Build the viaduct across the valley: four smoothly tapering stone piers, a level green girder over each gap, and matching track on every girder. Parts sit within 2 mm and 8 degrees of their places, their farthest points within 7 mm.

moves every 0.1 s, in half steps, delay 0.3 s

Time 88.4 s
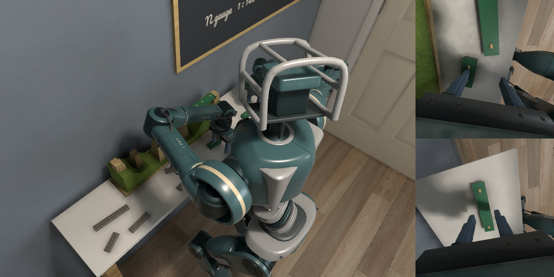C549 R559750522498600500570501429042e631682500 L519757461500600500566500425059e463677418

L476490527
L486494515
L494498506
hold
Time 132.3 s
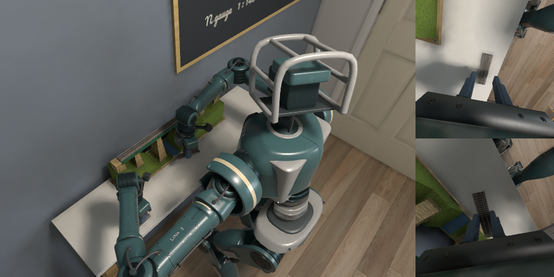C549 R486742440498600499545500411023e533682496 L444751373500600500578500437037e464685302

R503442581500482500500
R492446587500482500500
R485450590502482499500
R481456587502482499500e523478512
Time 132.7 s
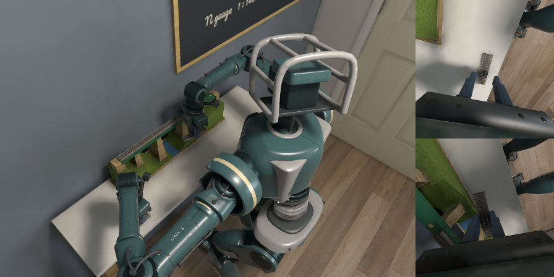C549 R492728456498600499557500418023e545675507 L444751373500600500578500437037e464685302

R480472581500482500500e523486512
R484490572500486500500
R490508547500490500500
R496516521501494502500
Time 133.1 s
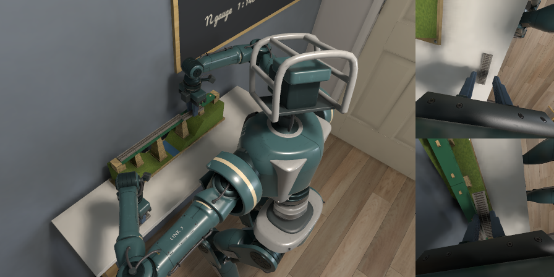C549 R488717475499600499568500427023e553671512 L444751373500600500578499437037e464684302

R499512505
hold
R499502498
hold
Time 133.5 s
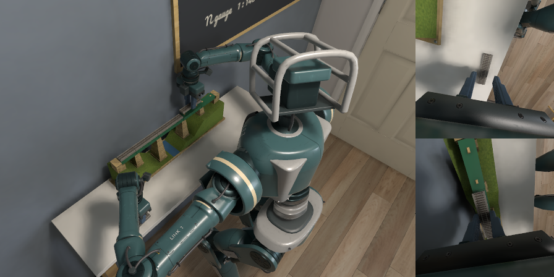C549 R486719483498600499573501432023e556672513 L444751373500600500578499437037e464684302

hold
hold
R500504500502498499500
R500508500
R500512500
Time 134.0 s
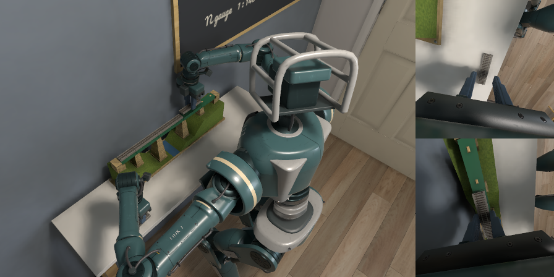C549 R486719483498600499573501432023e556672513 L444751373500600500578499437037e464684302

R502514499
R500514500
R500512500
R500510500
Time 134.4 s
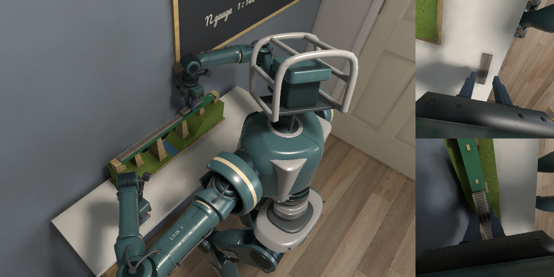C549 R486721483499600500574501432023e555672513 L444751373500600500578499437037e464684302

R502512499
R502514499
R503516501
hold
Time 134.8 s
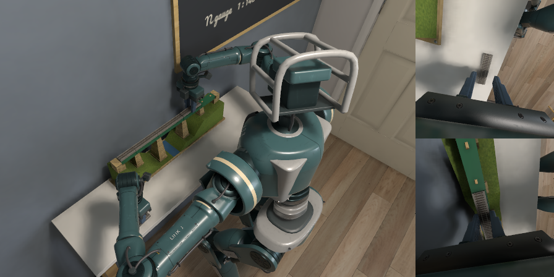C549 R486723483499600500573501432023e555674513 L444751373500600500578500437037e464684302

hold
R500508500 L499512503
R500502500499500498514 L498526504
R500500500 L498538501
L500546500
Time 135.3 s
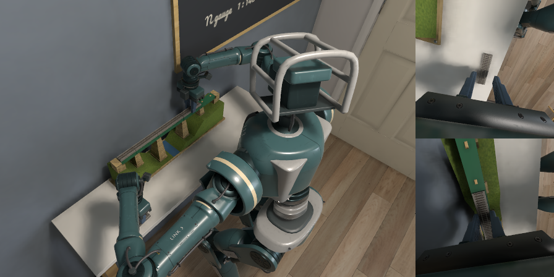C549 R486723483498600500573501432023e556674513 L444752373500600500578500437037e463684302

L500536500
R500498500 L500522500500500500463
R500488500 L500510500
R505478501
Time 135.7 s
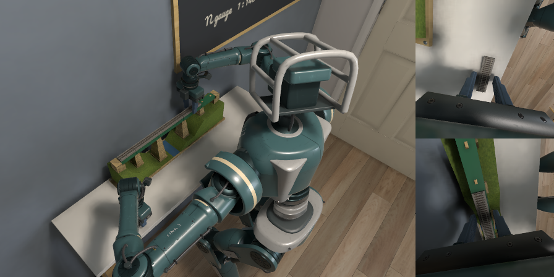C549 R486723483499600500573501432037e555674513 L444760373501600499578499437037e462684304

R524468509
R549464520500500500540
R572472533500500500540e569486527
R587486540500500500539e590494532 L500498500
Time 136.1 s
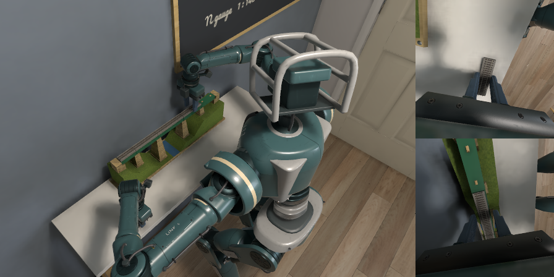C549 R487720483499600500574501432037e556673513 L444762373500600499578499437023e461683304

R593492541e597500528 L500488500
R593496541e600502521 L502474503
R593496541 L511456519
R596496542 L524444537
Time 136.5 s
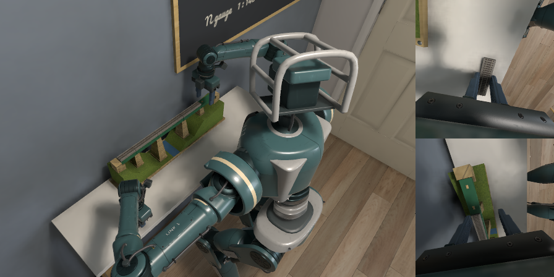C549 R506715492498600501574502432068e576671520 L444761373500600499578499437023e461683304

R594498543 L538446561500502500500
R593498541 L548456579
R593498541 L553464587
R592498540 L555468588e438464598
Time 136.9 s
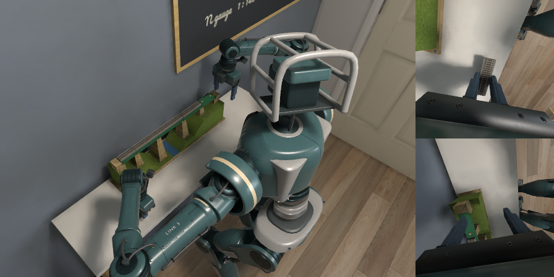C549 R527714501498600501574502432080e599673522 L449750381500600500577500437023e457682308

R583500536 L555470588502502499500e446460603
R569502532 L554472589e455462611
R547508521 L552472590
R525512511 L550470591500502500500
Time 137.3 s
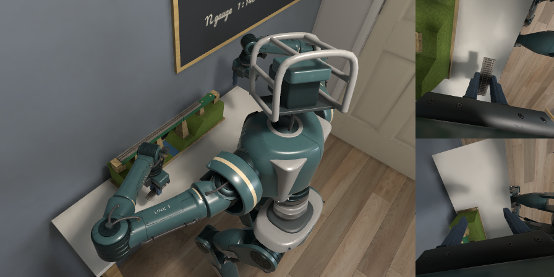C549 R547714510498600501574502432080e621676517 L461743401500600499577500436023e444674329

R509510504 L550472591
L547472593502502499500
L545472594e508474611
L545472594e516476608
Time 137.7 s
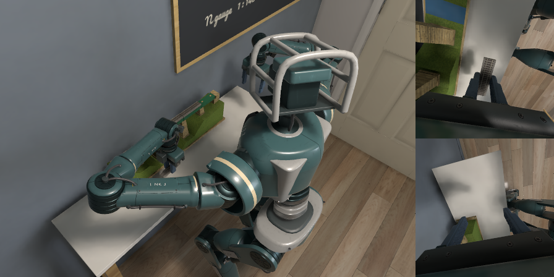C549 R554716513499600501574502432080e628678514 L472737421500600499576499435023e438668356

L541472596e525478603
L539472595500502500500
L537472596
L537472596502502499500
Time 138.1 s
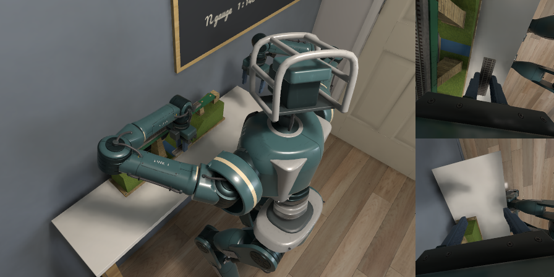C549 R554716513499600501574502432080e628677514 L481731439500600499576499435023e440663374

L535472597
L533472598503502501500
L533474598501502502500
L533474601
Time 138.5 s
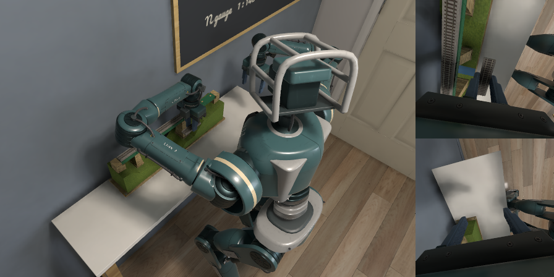C549 R554716513499600501574502432080e628678514 L490724463501600499575499434023e451660400

L533474601
L531478598503502501500
L527492591
L521508578
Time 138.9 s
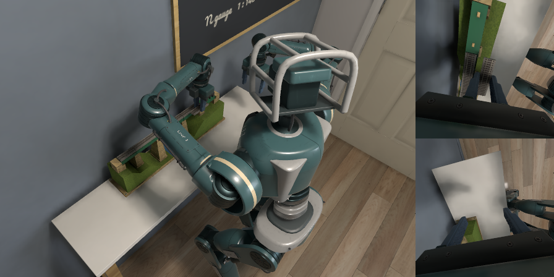C549 R554716513499600501574502432080e628678514 L498718486500600499574499433023e466661418

L513520548
L503522521
L498514508
L498506501
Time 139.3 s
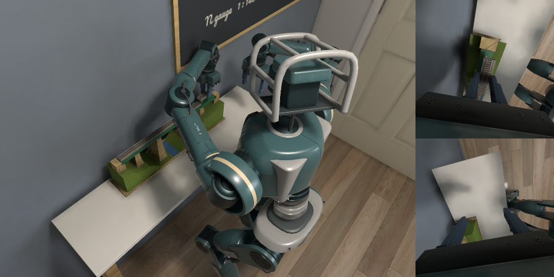C549 R554716513499600501574502432080e628678514 L503719501500600500574500432023e482665429

hold
hold
L498504501
L498510501
